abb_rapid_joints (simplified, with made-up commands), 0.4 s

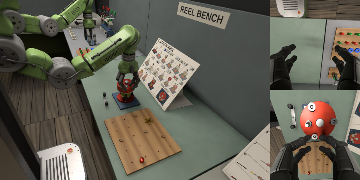R joints -7 1 38 76 113 156 125, 508 -141 134, 0 0 -100, 100 -7 0, 23, tips 18 -20 147, 18 20 147, -18 19 146, -18 -19 146. L joints 29 -13 75 55 110 160 -9, 446 401 203, 0 0 -100, -1 100 0, 108, tips 18 62 147, 18 -62 146, -18 -62 147, -18 62 147. Torso joints 794. Base. Camera 229 -758 588, 38 73 -57, 90 -43 6
T_ROB_R: MoveAbsJ [-7.5,1.1,38.4,76.3,113.4,155.5,124.7], v10, fine, tool0;
T_ROB_R: g_MoveTo 23.2;
T_ROB_R: Set_thumb [18.2,-19.6,146.8];
T_ROB_R: Set_index [18.4,19.6,146.5];
T_ROB_R: Set_middle [-18.4,19.4,146.2];
T_ROB_R: Set_ring [-18.4,-19.3,146.3];
T_ROB_L: MoveAbsJ [29.2,-12.8,74.8,55.0,109.8,159.7,-9.0], v10, fine, tool0;
T_ROB_L: g_MoveTo 108.3;
T_ROB_L: Set_thumb [18.1,62.4,146.8];
T_ROB_L: Set_index [18.4,-61.9,146.4];
T_ROB_L: Set_middle [-18.4,-62.1,146.8];
T_ROB_L: Set_ring [-18.4,61.5,146.8];
Set_torso [794.3];
Set_base [0.0,0.0,0.0];

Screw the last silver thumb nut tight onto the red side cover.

T_ROB_R: MoveAbsJ [-7.7,1.4,41.6,70.2,119.1,148.9,93.9], v80, fine, tool0;
T_ROB_R: g_MoveTo 22.2;
T_ROB_R: Set_thumb [18.2,-19.0,146.8];
T_ROB_R: Set_index [18.4,19.9,146.6];
T_ROB_R: Set_middle [-18.4,20.1,146.1];
T_ROB_R: Set_ring [-18.4,-18.6,146.3];
T_ROB_L: Set_thumb [18.7,62.7,146.5];
T_ROB_L: Set_index [18.4,-61.8,147.2];
T_ROB_L: Set_middle [-18.4,-61.7,147.1];
T_ROB_L: Set_ring [-18.4,62.2,146.7];
